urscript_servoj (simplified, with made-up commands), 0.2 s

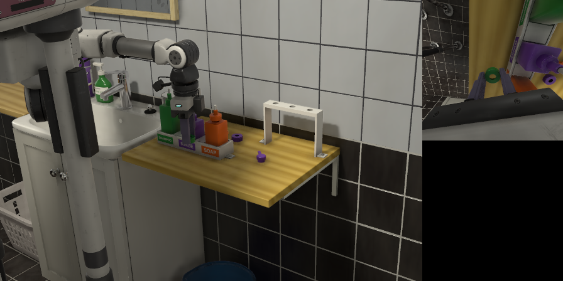R joints -38 96 87 134 84 88 -15, 541 -169 789, 0 0 -100, 99 16 0, 31. Torso joints 502. Base. Camera -685 -855 1363, 82 42 -39, 43 -90 -5
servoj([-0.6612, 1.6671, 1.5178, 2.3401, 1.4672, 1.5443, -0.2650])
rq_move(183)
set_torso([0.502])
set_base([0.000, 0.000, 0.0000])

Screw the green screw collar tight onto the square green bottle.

servoj([-0.7202, 1.7148, 1.4789, 2.3120, 1.4042, 1.5438, -0.6828])
rq_move(255)
